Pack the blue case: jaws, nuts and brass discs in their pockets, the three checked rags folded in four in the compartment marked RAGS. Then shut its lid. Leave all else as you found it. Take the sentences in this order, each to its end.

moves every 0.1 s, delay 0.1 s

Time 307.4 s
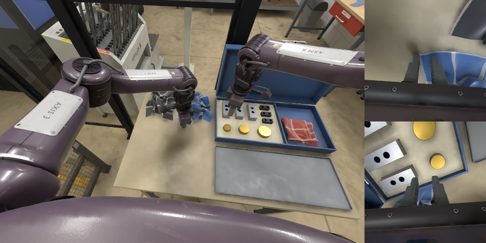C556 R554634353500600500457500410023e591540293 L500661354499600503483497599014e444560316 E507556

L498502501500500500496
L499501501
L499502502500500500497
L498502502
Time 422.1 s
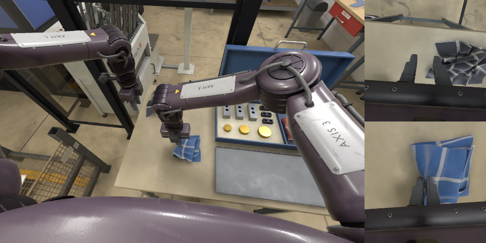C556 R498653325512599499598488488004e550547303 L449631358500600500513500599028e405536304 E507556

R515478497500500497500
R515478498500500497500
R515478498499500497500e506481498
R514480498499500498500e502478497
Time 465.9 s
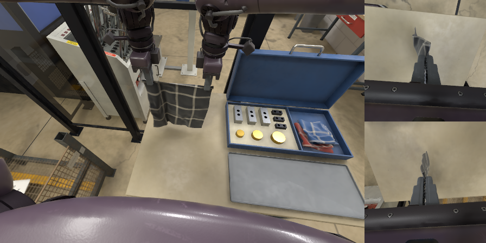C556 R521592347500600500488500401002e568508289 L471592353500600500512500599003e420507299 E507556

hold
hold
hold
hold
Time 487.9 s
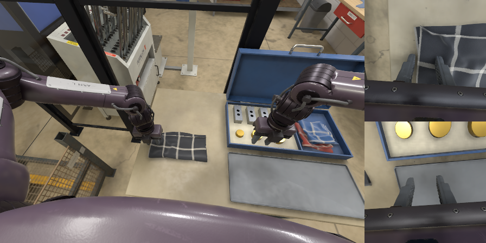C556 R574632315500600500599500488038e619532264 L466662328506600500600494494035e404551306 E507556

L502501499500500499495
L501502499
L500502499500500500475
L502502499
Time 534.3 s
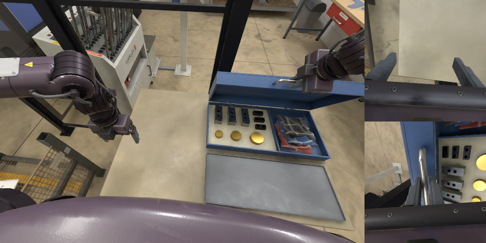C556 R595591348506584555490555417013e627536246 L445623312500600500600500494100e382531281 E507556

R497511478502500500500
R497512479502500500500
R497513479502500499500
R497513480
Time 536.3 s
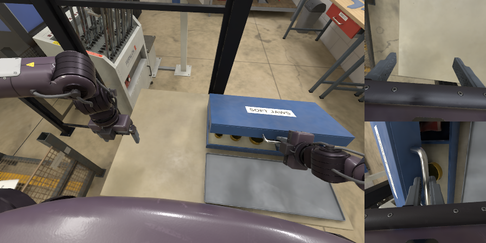C556 R590631314508575566491567426013e627554207 L445624313500600500600500494100e382531282 E507556

R499522492502500500500e503492506
R499521493503500500500e503493510
R499519494e503497512
R499516495502500500500e504498514
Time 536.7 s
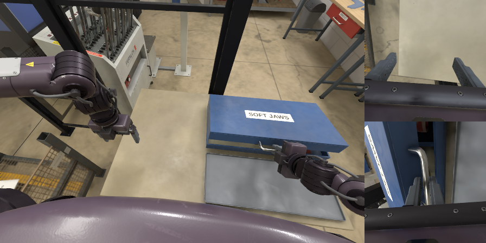C556 R590641311508573568491569428013e628552210 L445623313500600500600500494100e382531282 E507556

R499513497502500500500e503499514
R499510498e504502513
R499506498501500500500e502501509
R499503499
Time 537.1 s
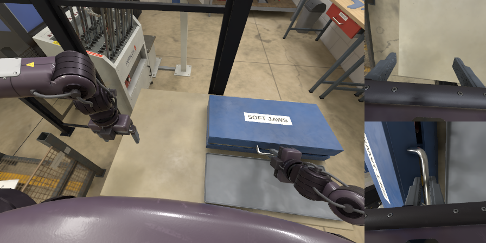C556 R590646310508572569491570429013e629552215 L445624313500600500600500494100e382531282 E507556

R500501499
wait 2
R499499499
R499500499
hold
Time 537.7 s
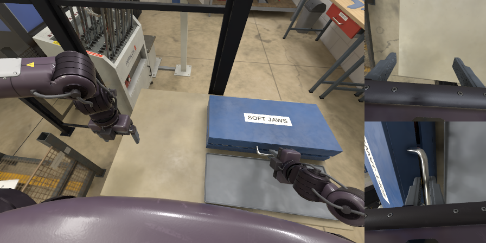C556 R590647310508571569491570429013e629552216 L445624313500600500600500494100e382531282 E507556

R499501499
R499502499
R498502499501500499500
R498502499
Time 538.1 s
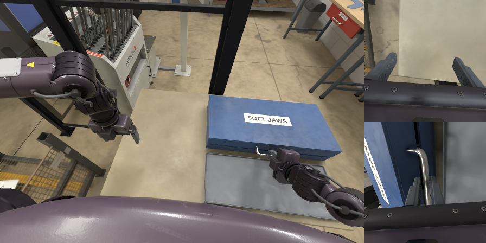C556 R590648309509571570491570429014e629552217 L445624313500600500600500494100e382531282 E507556

R499503499
R499503499
R499503499
R499503499
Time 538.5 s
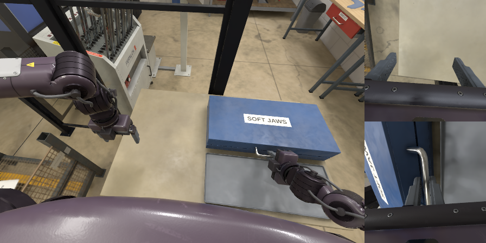C556 R589650309509571570492570429013e630553219 L445624313500600500600500494100e382531282 E507556

R499502499
R500502499
R500503498
hold
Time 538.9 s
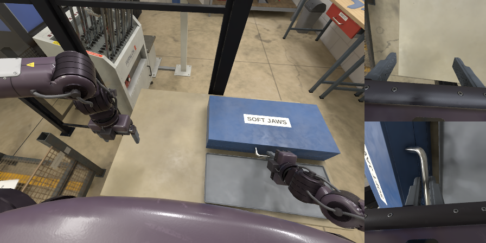C556 R590651309509571570492571430013e630553220 L445624313500600500600500494100e382531282 E507556

R499501498501500500500
hold
hold
R500500499500500500504
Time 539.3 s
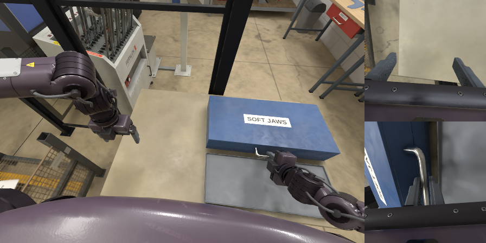C556 R589652309509570571492571430013e630554221 L445624313500600500600500494100e382531282 E507556

hold
R500500498499500500505
R500499497
R499497498500500500503
hold
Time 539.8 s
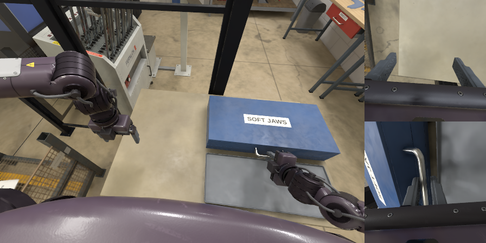C556 R590652309509571570492571430021e630553220 L445624313500600500600500494100e382531282 E507556

R499497497501500500503
R499492492
R498486487500500500511
R499481484497500500500
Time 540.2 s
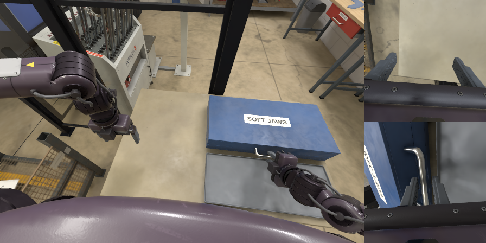C556 R589649306509570570492571430031e629552215 L445624313500600500600500494100e382531282 E507556

R499478485495500501527e493484471
R500475487492500502500e492483474 Le501499501
R502473488488500502533e492485480
R504478490489500501500e495492488
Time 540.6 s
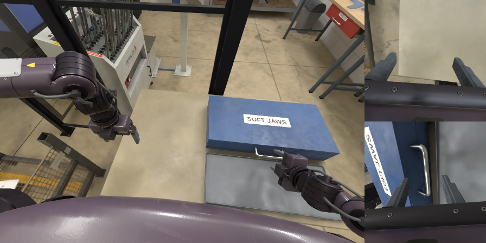C556 R589639301507577563490564424069e626544203 L445624313500600500600500494100e383531282 E507556

R504487493493500500500e498497496
R501493496496500500500
R501494496
R501494497498500501500e500509495
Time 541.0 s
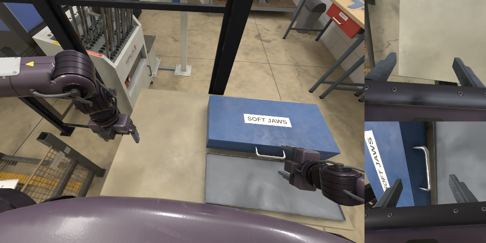C556 R590633298507583556490556418082e625543201 L445623313500600500600500494100e383531282 E507556

R501494497497500501500e500518493
R501494497497500500500e499522494
R503495496497501500500e497528492
R503494496498501500500e493534491
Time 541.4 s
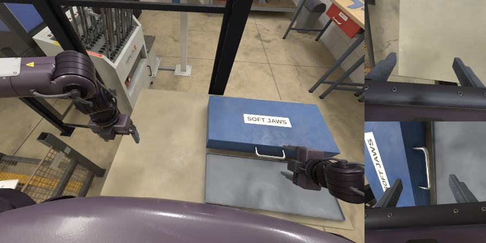C556 R591631297507585552490552416082e623553197 L445623313500600500600500494100e383531282 E507556

R499493497498500500513e494538495
R498491497496499501500e495540506
R499487496494499501500e499536514
R501487495495500500516e501523517
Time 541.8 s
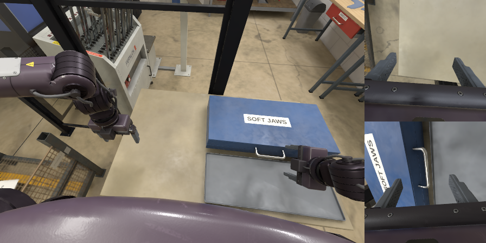C556 R591628296505588548489548413092e620570197 L445623313500600500600500494100e383531282 E507556

R501490496496500500500e504509514
R501494497497500500500e504502511
Re503499506
hold
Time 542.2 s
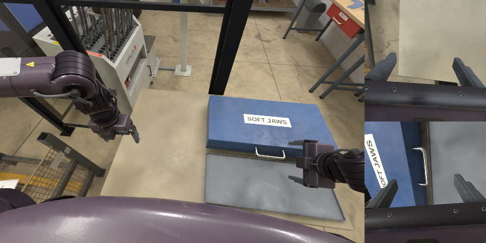C556 R592624294505590543489543410100e621573201 L445624313500600500600500494100e383531282 E507556

hold
hold
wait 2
R499499500
hold
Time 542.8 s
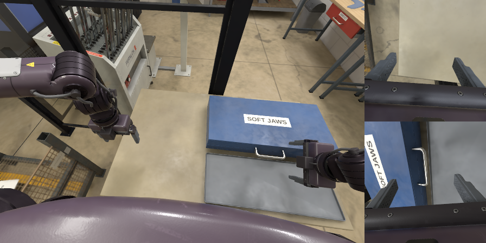C556 R592624295505590543489543410100e621573201 L445624313500600500600500494100e383531282 E507556

hold
hold
hold
hold
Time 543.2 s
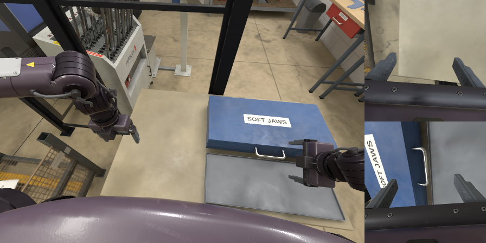C556 R592624295505590543489543410100e622573201 L445624313500600500600500494100e383531282 E507556

hold
hold
hold
hold
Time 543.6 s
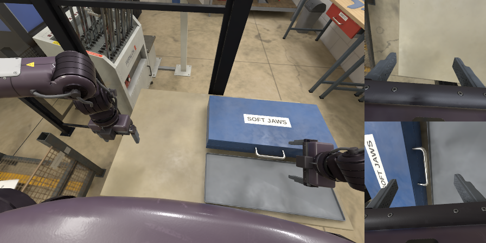C556 R592624295505590543489543410100e622573201 L445624313500600500600500494100e383531282 E507556

done
